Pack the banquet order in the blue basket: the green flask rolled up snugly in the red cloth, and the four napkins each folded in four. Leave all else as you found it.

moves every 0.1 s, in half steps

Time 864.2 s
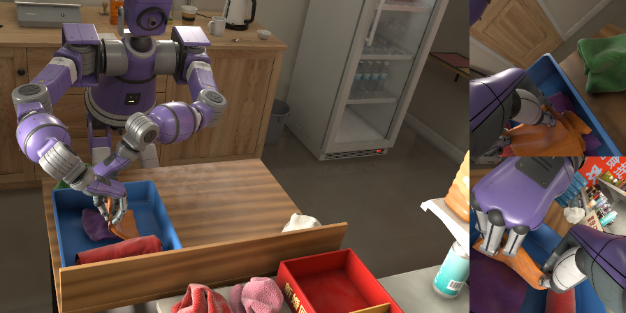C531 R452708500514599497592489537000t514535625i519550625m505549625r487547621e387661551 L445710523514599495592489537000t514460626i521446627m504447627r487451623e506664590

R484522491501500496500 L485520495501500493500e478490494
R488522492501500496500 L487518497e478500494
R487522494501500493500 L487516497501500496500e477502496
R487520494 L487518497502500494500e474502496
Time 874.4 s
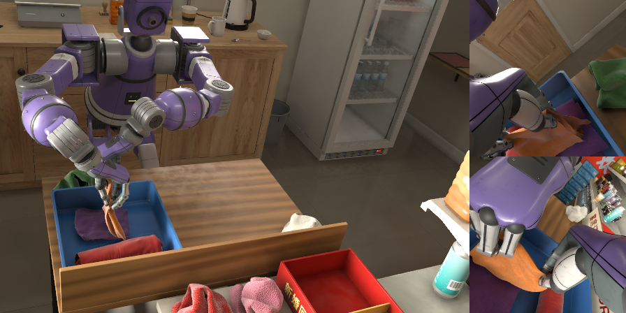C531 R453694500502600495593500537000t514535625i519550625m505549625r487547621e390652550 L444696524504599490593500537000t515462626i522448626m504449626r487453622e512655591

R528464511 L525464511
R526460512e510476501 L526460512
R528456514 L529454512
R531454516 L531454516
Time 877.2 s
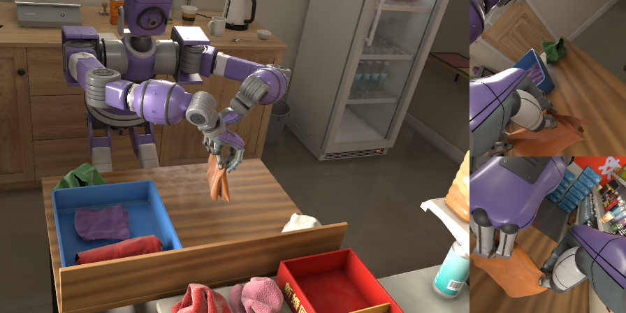C531 R525688548500600500593500538000t514535625i519550625m505549625r487547621e433645559 L516689572503599490593501537000t515462626i522448626m504449626r487453622e564656648

R543520524 L544518525
R541520523 L541520523
R538520520 L538520520
R537520519 L538520517
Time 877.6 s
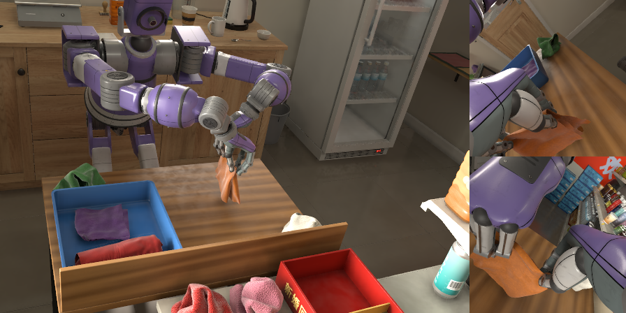C531 R534692553500600500593500537000t514535625i519550625m505549625r487547621e442648563 L524693576503599490593500537000t515462626i522448626m504449626r487453622e565658656

R534518516 L532518515
R521510510 L519512509
R506504502
hold
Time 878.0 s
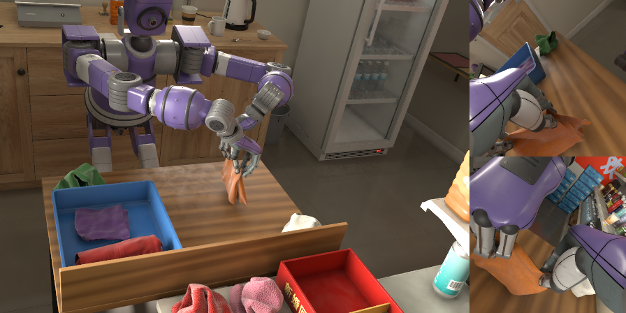C531 R537694555500600500593500538000t514535625i519550625m505549625r487547621e446649567 L528696578503599490593500537000t515462626i522448626m504449626r487453622e565659659

hold
hold
hold
R500500500
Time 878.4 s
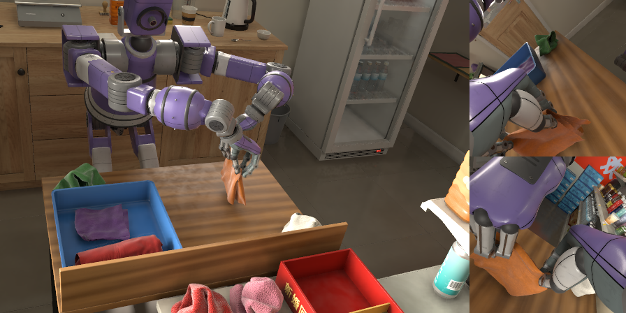C531 R537694555501600500593500538000t514535625i519550625m505549625r487547621e446650566 L528696578504599490593500537000t515462626i522448626m504449626r487453622e565659659

hold
hold
hold
hold
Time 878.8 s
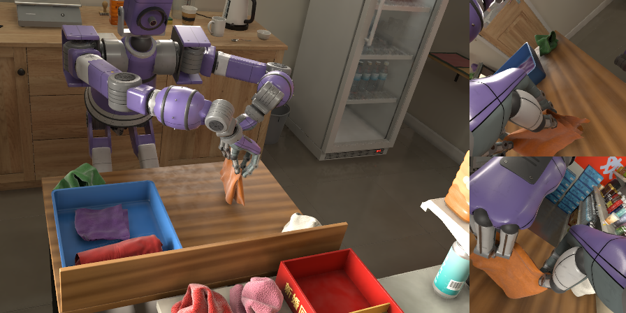C531 R537694555501600500593499538000t514535625i519550625m505549625r487547621e446650566 L528695578504599490593500537000t515462626i522448626m504449626r487453622e565659659

hold
hold
hold
hold
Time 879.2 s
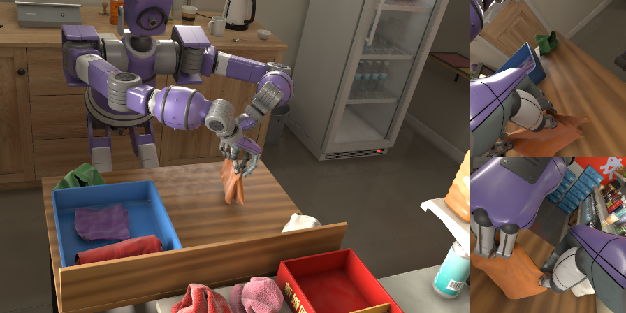C531 R537694555501600500593499538000t514535625i519550625m505549625r487547621e446650566 L528695578504599490593500537000t515462626i522448626m504449626r487453622e565659659

hold
hold
hold
hold
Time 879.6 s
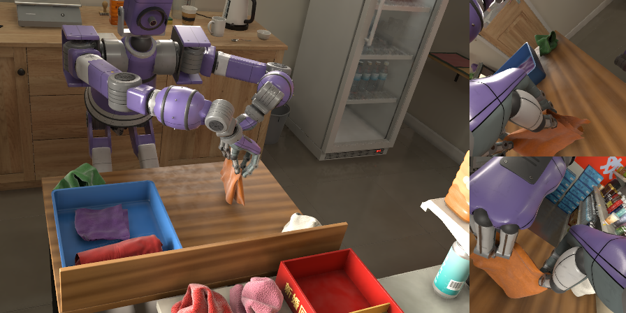C531 R537694555501600500593499538000t514535625i519550625m505549625r487547621e446650566 L528695578504599490593500537000t515462626i522448626m504449626r487453622e565659659

hold
R493512496 L494512498
R485526493 L485524495
R479530490 L478530492
R477526490e477506480 L477526490
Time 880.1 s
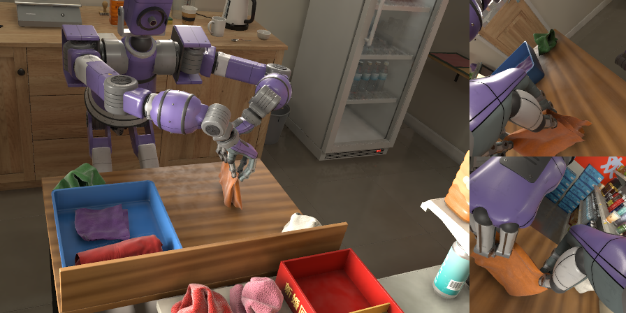C531 R535698553501600500593499537000t514535625i519550625m505549625r487547621e443652564 L525699577504599490593500537000t515462626i522448626m504449626r487453622e565660658

R474520491 L475520489e499502489
R471514488 L471516488
R468512488 L468512488
R468512488502500501500 L466512487
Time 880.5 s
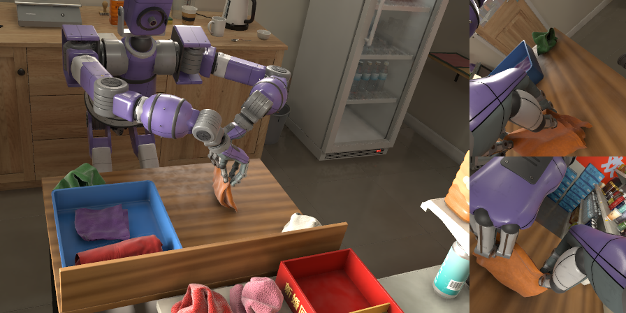C531 R529701551501600500593500537000t514535625i519550625m505549625r487547621e437652560 L520703574504599490593500537000t515462626i522448626m504449626r487453622e564661654

R469512487 L468512488
R469514487 L471514488
R471518488 L471518488
R472520489 L471520488
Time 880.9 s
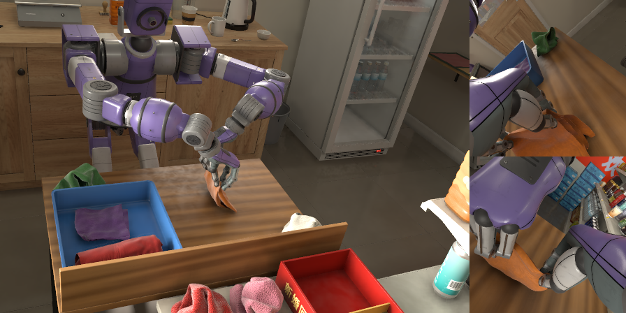C531 R522704549500600500593500537000t514535625i519550625m505549625r487547621e430654557 L513706572504599490593500537000t515462626i522448626m504449626r487453622e563663650

R472522489 L472522489
R472524489 L472524489
R474524491 L474524491
R477524490e477506493 L477522490
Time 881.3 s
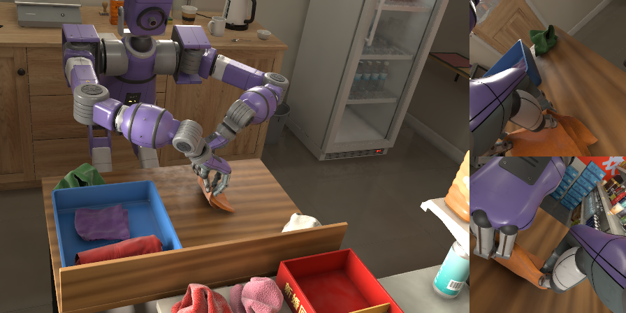C531 R517709546500600500593500537000t514535625i519550625m505549625r487547621e425657555 L508711570504599490593500537000t515462626i522448626m504449626r487453622e562665646

R479522490500500497500 L480522493500500497500
R481522491501500496500 L482522493501500496500
R482522493502500494500 L482522493502500494500
R482522493502500494500 L482520493502500494500
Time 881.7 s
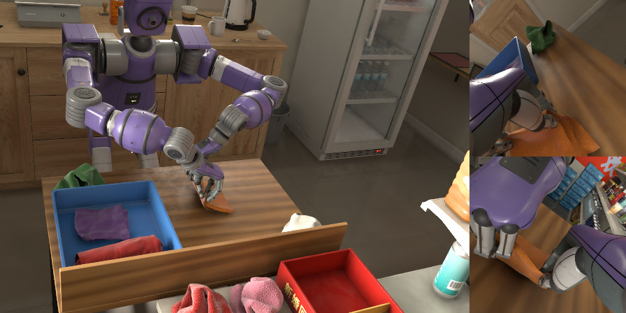C531 R513714545503600501593497537000t514535625i519550625m505549625r487547621e420660553 L504715568506599491593497537000t515462626i522448626m504449626r487453622e561667642

R482520493502500494500 L485520495502500494500
R484520494 L487520494502500494500e494498482
R487518494503500497500 L488516495501500496500
R487518494501500496500 L488514495501500496500
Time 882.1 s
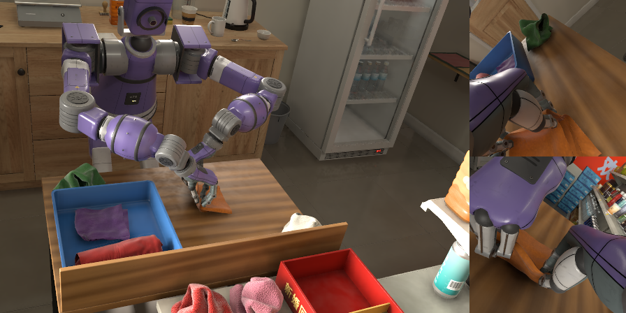C531 R510718544506600502593494537000t514535625i519550625m505549625r487547621e416663553 L501719567510599493593493537000t515462626i522448626m504449626r487453622e559667638

R488516495501500496500 L490514496501500496500
R488514495501500496500 L490514496
R490512496503500497500 L490512496501500496500
R490512496503500497500 L493510496
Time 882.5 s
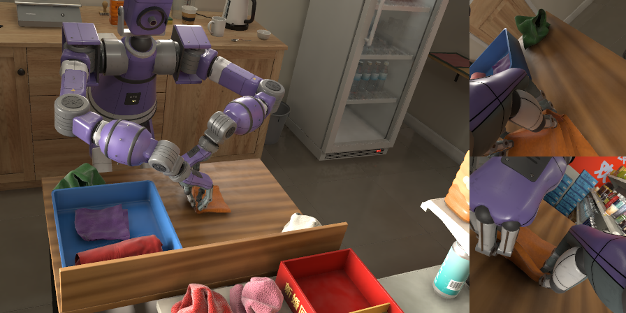C531 R507721543509600504592490537000t514535625i519550625m505549625r487547621e413666552 L499722566513599494592490537000t515462626i522448626m504449626r487453622e558668636

R494508498
hold
L500500500
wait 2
L502500501t502477492i498514495
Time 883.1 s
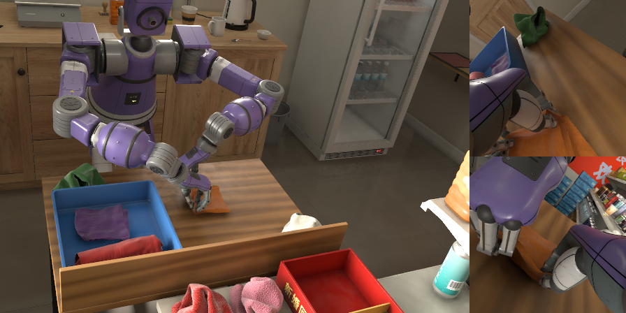C531 R507722542510599504592489537000t514535625i519550625m505549625r487547621e412667552 L498723566514599494592490537000t515462626i522448626m504449626r487453622e558668635

L504500501t501485494i499507497m501502497r500496500
L506500502t500499498i500495500m500492499r500487500
L507498501t500510499i500486501m500487500r500484500
L507498501t500513500i500486499m500486500r501489499
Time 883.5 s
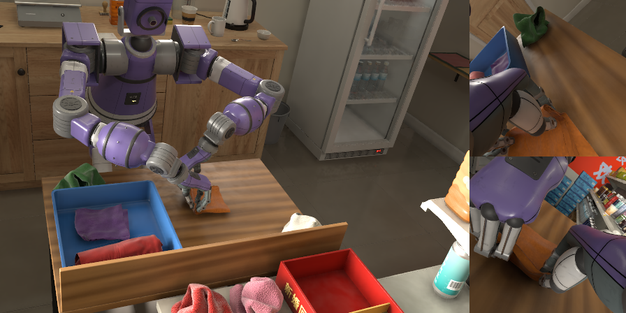C531 R507722542510599504592489537000t514535625i519550625m505549625r487547621e412667552 L500722566514599494592490537012t515466624i521439627m504439626r487439622e558668636

L508498499t500511500r500491500
L507498501t500504500i500497499m500496500r500495500
L507500501
L506504500498500506500
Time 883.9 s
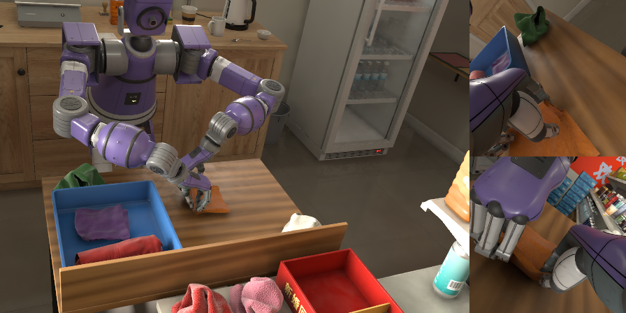C531 R507722542510599504592489537000t514535625i519550625m505549625r487547621e412667552 L501722566513599494592490537026t515473624i521433626m504433626r487433622e559668636

L507506498495500512500m500501500
L507508498495500515500
L505508497494500516500
L504510495494500516500
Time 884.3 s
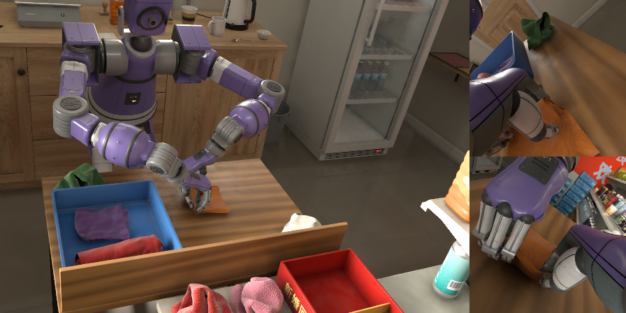C531 R507722542510599504592489537000t514535625i519550625m505549625r487547621e412667552 L502724565503599490593501537025t515473624i521433626m504433626r487433622e559670640

L504508495494500513500
L503506497495500509500
hold
hold
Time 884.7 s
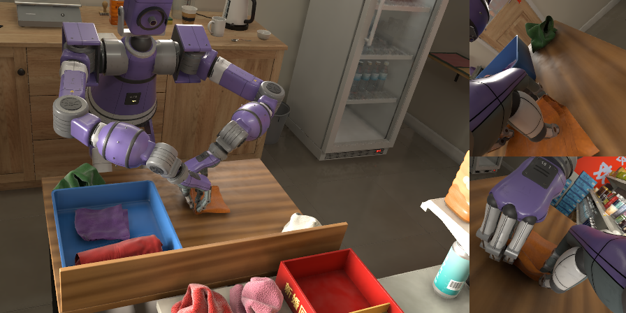C531 R507722542510599504592489537000t514535625i519550625m505549625r487547621e412667552 L502725565497599487593507537025t515473625i521433626m504433626r487433622e560672643

hold
L499500502t500494500i500506500m500506500r500506500
hold
L496500502t500495500i500506500m500506500r500506500
L493500502t500495500i500506500m500506500r500506500
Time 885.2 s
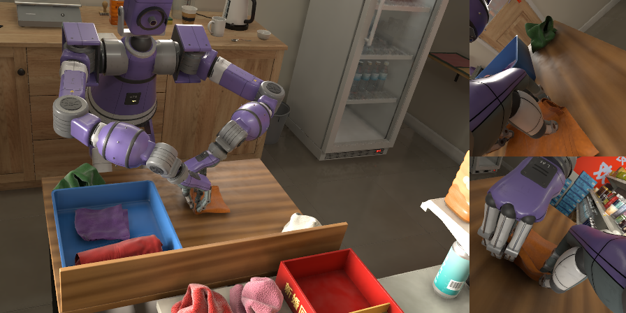C531 R507722542510599504592489537000t514535625i519550625m505549625r487547621e412667552 L501725565498599487593507537013t515468625i521440626m504440626r487439622e560672643

L490500502t500495500i500506500m500506500r500506500
L490500502t500495500i500506500m500506500r500506500
L490500502t500495500i500506500m500506500r500506500
L492500503t500495500i500506500m500506500r500506500
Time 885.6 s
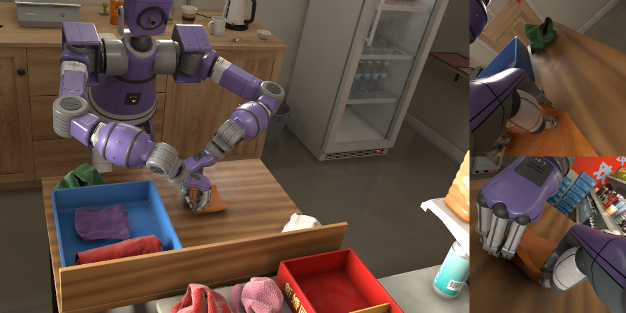C531 R507722542510599504592489537000t514535625i519550625m505549625r487547621e412667552 L500725566498599487593507537001t515462625i521446626m504447626r487447622e560673642

L493500502t500494499i500507498m500506499r500506499
L495500503t500492499m500506499r500505499
L496500502t500492498m500503498
Lt502484495i499508497m501505497
Lt503477492i498511496m501507497
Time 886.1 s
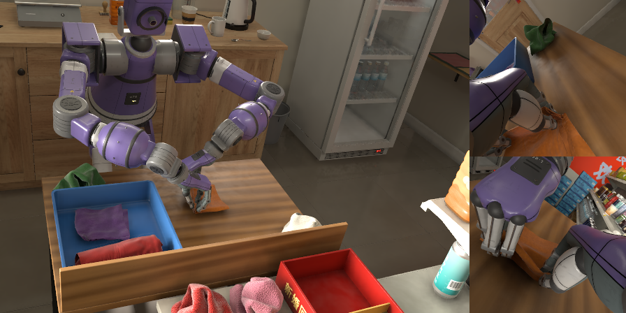C531 R507722543510599504592489537000t514535625i519550625m505549625r487547621e412667552 L499725566498599487593507537000t514464626i522451625m503450626r487452622e560673642

Lt503475491i498512495m501508496
hold
hold
hold
L502498501t503480493i498510496m501505497r500499500
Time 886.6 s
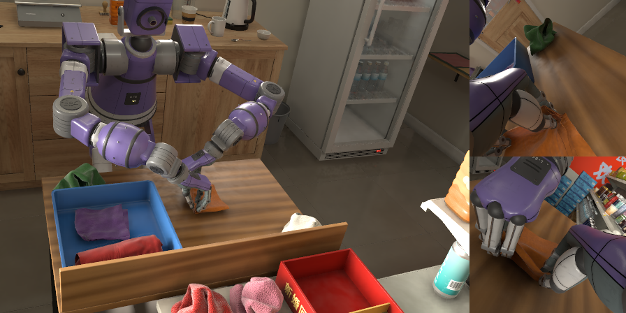C531 R507722542510599504592489537000t514535625i519550625m505549625r487547621e412667552 L499725566498599487593507537000t514463626i522450626m503450626r487452622e560673642

L504496501t502493496i499498499m501495498r500491501
L506492502t501506499i499487501m501487500r500487500
L507490501t501511499i499485500m500487499r500485500
L507492501t501513500i499485499m500488500r501489499
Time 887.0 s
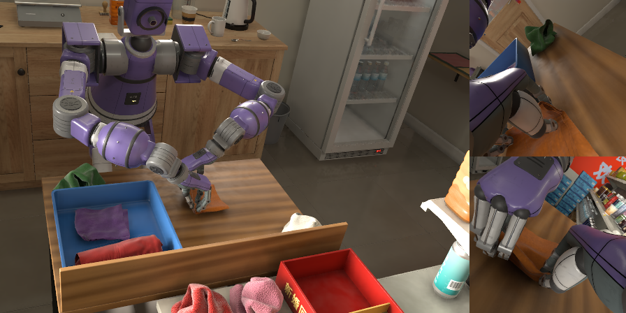C531 R507722542510599504592489537000t514535625i519550625m505549625r487547621e412667552 L499724566497599487593507537012t515467624i521439626m504439626r487439622e560672643

R500500500 L508494499t500507500i500493499m500494500
L507498501i500498500
L507500501
L504504501
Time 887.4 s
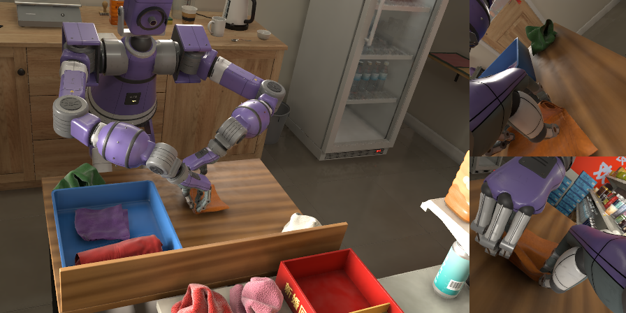C531 R507722542510599504592489537000t514535625i519550625m505549625r487547621e412667552 L501723566498599487593507537026t515474624i521433626m504433625r488433621e560672644

L503508497
L503510497
L503510497
hold
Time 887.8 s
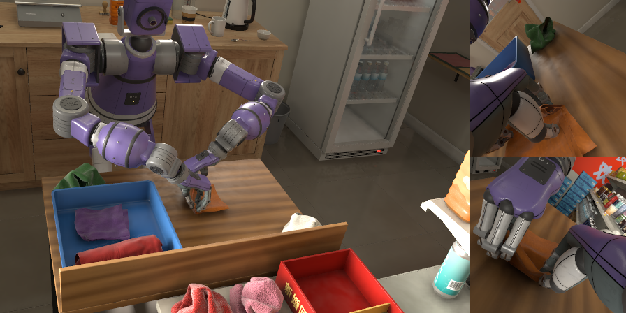C531 R507722542510599504592489537000t514535625i519550625m505549625r487547621e412667552 L502725566498599487593507537026t515474624i521433626m504433625r488433621e560672643

hold
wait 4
L497502500t500494500i500506500m500505500r500504500
hold
L494500500t500495500i500506500m500506500r500504500
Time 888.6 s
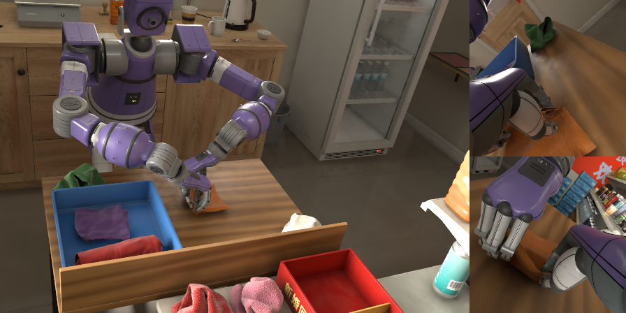C531 R507722542510599504592489537000t514535625i519550625m505549625r487547621e412667552 L501725566498599487593507537016t515469624i521438626m504437626r488436621e560673643

L493500502t500496500i500506500m500506500r500504500
L490500502t500496500i500506500m500506500r500504500
L493500502t500496500i500506500m500506500r500504500
L493500502t500495500i500507500m500506500r500504500e501492496
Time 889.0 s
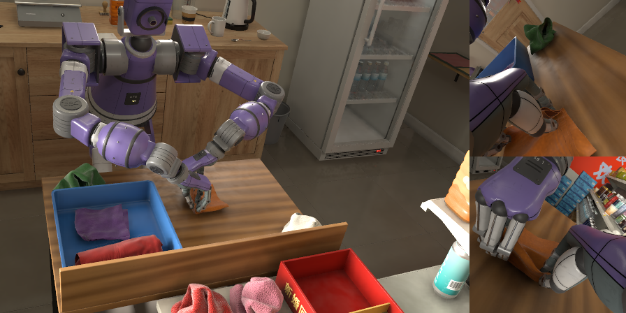C531 R507722542510599504592489537000t514535625i519550625m505549625r487547621e412667552 L500725566498599487593507537005t515465625i521445626m504445626r488441621e560673643

L492500503t500495500i500507500m500506500r500504500
L493500502t500495500i500508498m500506499r500504500
L494500500t500494499m500507499r500504500
Lt500494499i499504499m500503499r500505500
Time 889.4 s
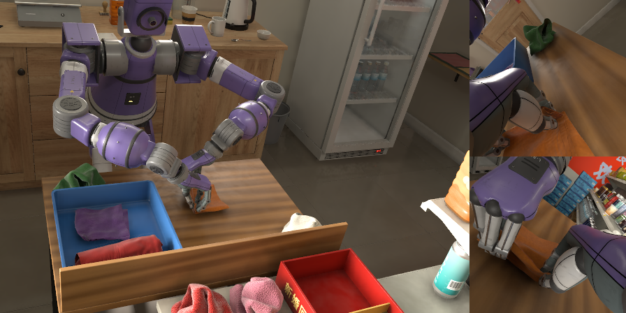C531 R507722542510599504592489537000t514535625i519550625m505549625r487547621e412667552 L498725567498599487593507537000t515464626i522449626m504450627r488446621e560672642

L499500502t501489497i499506498m500504498r500508500
Lt502482494i498510496m501506497
Lt502477492i498513495m501507496
hold
hold
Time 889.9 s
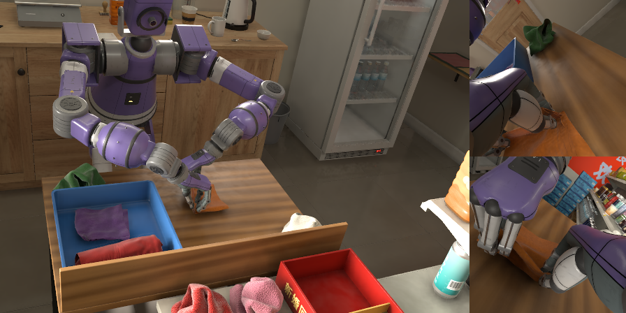C531 R507722542510599504592489537000t514535625i519550625m505549625r487547621e412667552 L498725567498599487593507537000t514463625i519448626m504449626r488452622e560672642

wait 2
L502498501t503481493i501511496m500506497r500499500
L504496501t502491496i502501499m500498498r499493500
L506494500t501503498i501492499m500490499r500488500
L507492501t501507499m501488499
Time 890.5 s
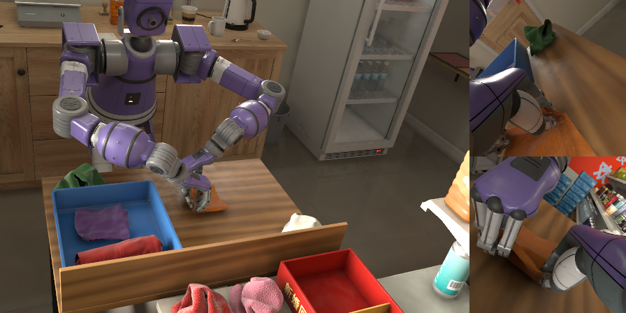C531 R507722542510599504592489537000t514535625i519550625m505549625r487547621e412667552 L499724567497599487593507537004t515463624i521446626m504443625r487443622e560672643

L507494501t501509500i500486499m500490500r501491500
L507498501i500491500m500495500r500494500
L507504498500500503500t500502500i500496500
L505508497499500504500
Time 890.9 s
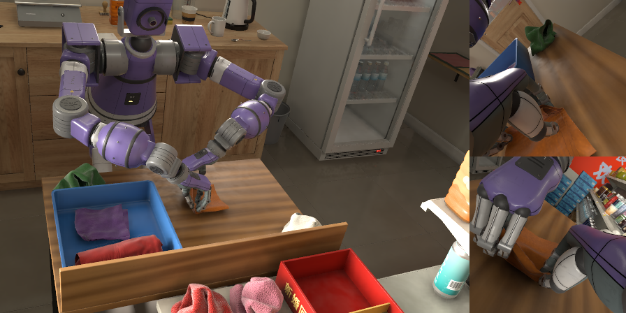C531 R507722542510599504592489537000t514535625i519550625m505549625r487547621e412667552 L501724567496599487592508537020t515471624i521436625m504436625r487436622e560671644

L505510497498500506500i500501500
L505510497496500507500
L503506497t500499500i500499500r500502500
Lt500494499i500502500m500501500r500505500
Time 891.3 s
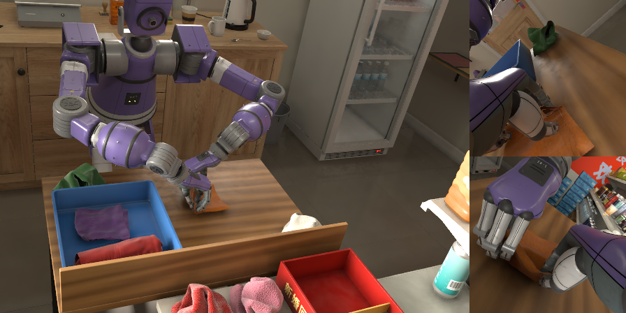C531 R507722542510599504592489537000t514535625i519550625m505549625r487547621e412667552 L501725566493599485592512537019t516470624i521436625m504436625r487437622e560673645

L500504500t500489497i500505498m500503499
Lt501487496i500507498m500504499
Lt501493498i500504499
Lt500499500i500501500m500501500r500501500
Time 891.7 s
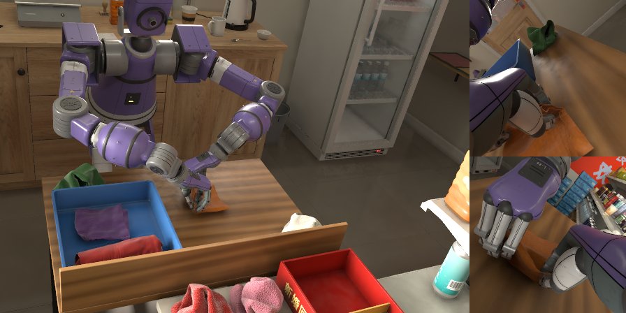C531 R507722542510599504592489537000t514535625i519550625m505549625r487547621e412667552 L501726566493599485592512537003t516458621i521441624m504440624r487441622e560673645

Lt499504502i500499501r500501500
Lr500502500
L497500500t500497500i500503500m500502500
Lt501490497i500507498m500504499r500502500
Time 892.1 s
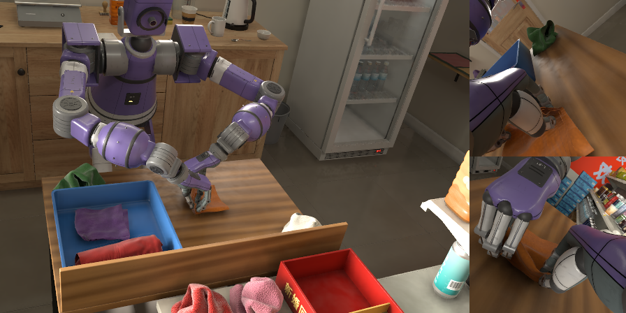C531 R507722542510599504592489537000t514535625i519550625m505549625r487547621e412667552 L501726566493599485592512537003t515459622i521442624m504440624r487442622e560673645

L496500502t501490496m500504499
L493500502t501491497i499506498m500504499r500502500
L492500503
L492500501
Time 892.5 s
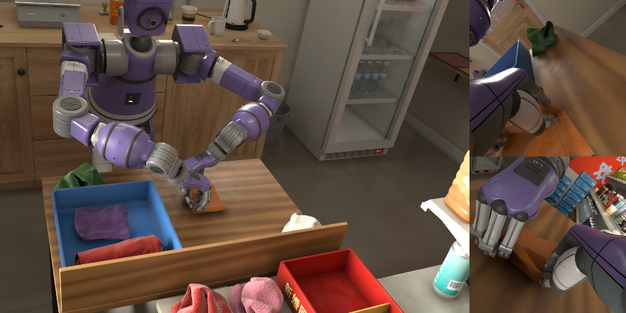C531 R507722542510599504592489537000t514535625i519550625m505549625r487547621e412667552 L500726567493599485592512537000t515458622i520442624m504443624r487444622e560673645

L493500502t501491497i500508498r500502500
L492500503m501503499
Lt501490496
Li500508497m500504499
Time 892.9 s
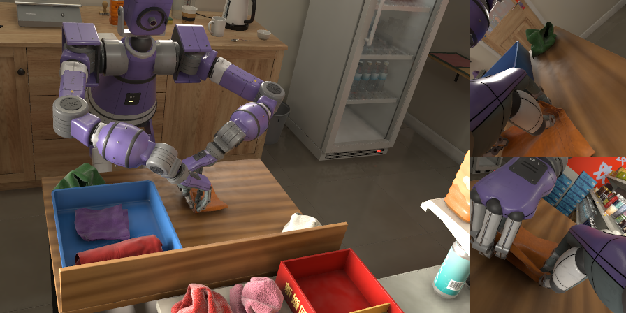C531 R507722542510599504592489537000t514535625i519550625m505549625r487547621e412667552 L498726567493599485592512537000t515458622i521443625m504443624r487446622e560673644

hold
Lr500501499
Lt501489496i499508497
hold
Lr500501500
hold
Li500509497
L500500500
L500498500
L500496500
L500494500
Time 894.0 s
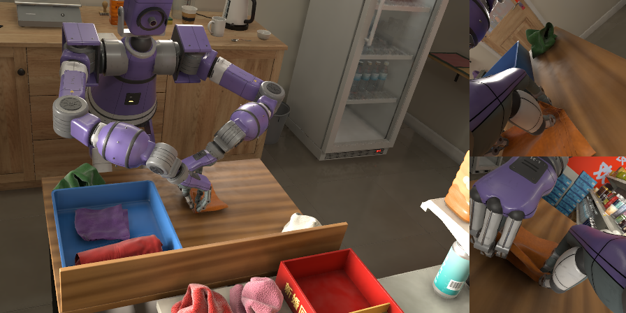C531 R507722542510599504592489537000t514535625i519550625m505549625r487547621e412667552 L498725567493599486592512537000t515458623i521443625m504444624r487446622e560673644

hold
L500496500
Lr500501500
hold
hold
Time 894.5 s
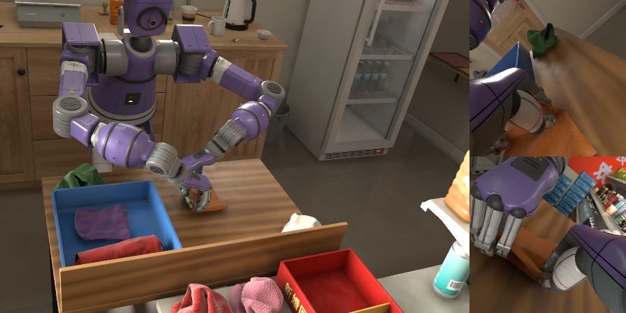C531 R507722542510599504592489537000t514535625i519550625m505549625r487547621e412667552 L498724567493599485592512537000t515458623i521443625m504444624r487446622e560673644

R503490503497500503500 L502494501501500498500
R507480504496500507500 L504486501502500494500
R509472505496500510500e523462498 L506480502502500494500t501488496
R509474505496500510500e524464500 L506478502502500494500
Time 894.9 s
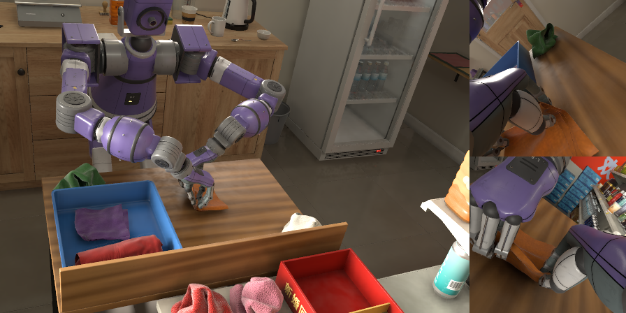C531 R508718543504600502593495537000t514535625i519550625m505549625r487547621e414663552 L499722567496599487592509537000t515458623i521443625m504444625r487447622e560671644

R510472504495500509500 L506476500502498494500m501504499
R507472504496500510500 L504476498504500493500r500501500
R506468502496500510500 L503474500502500494500
R506468502 L503472500501500496500t501488495i499510497m500505498r500502500
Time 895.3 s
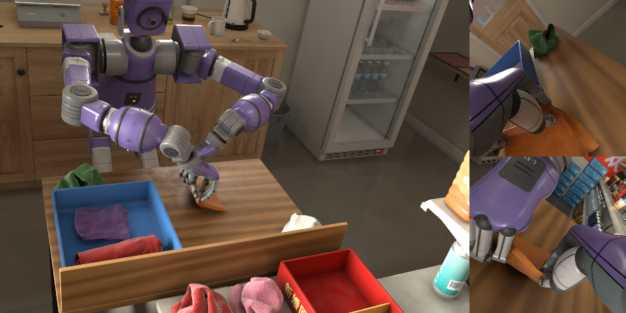C531 R509712543498600499593502537000t514535625i519550625m505549625r487547621e418657553 L500716567500599488593504537000t516458623i521442625m504444625r487447622e561669643

R507466498 L503468497
R505466497 L504468493501500498500
R507462492 L506466490501500498500t501487495
R506462490 L508466488501500498500i500510496
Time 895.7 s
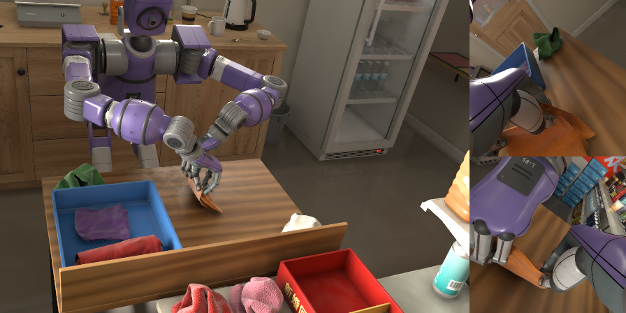C531 R510705543498600499593502537000t514535625i519550625m505549625r487547621e420654553 L501710566502599489593503538000t515459623i520443625m504445625r487449622e561666641

R509462487501500498500 L506464487501500498500
R509460484 L507460482501500498500e499476486
R510458482500500497500 L509458481
R510458479 L509458481500500497500
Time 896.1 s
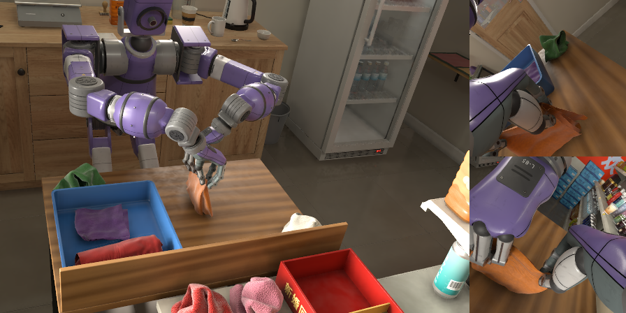C531 R512696539499600499593501537000t514535625i519550625m505549625r487547621e423651554 L503701562503599490593501538000t516459623i521443625m504444625r487449622e560662638

R510456477501500498500 L508456478
R510458477501500498500 L508456478501500498500
R506474487 L506472487501500498500
hold
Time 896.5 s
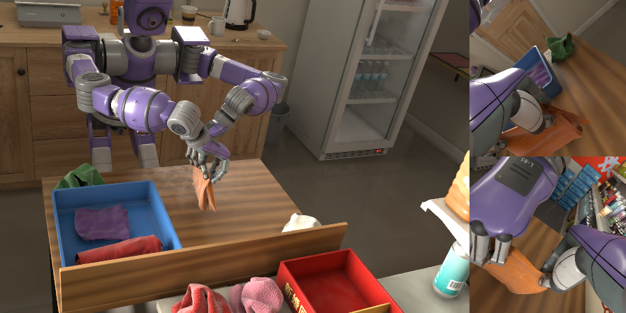C531 R514690536500600500593500537000t514535625i519550625m505549625r487547621e427648556 L505694559504599490593500537000t516459623i521443625m504444625r487449622e559659634

R500498500
hold
hold
hold
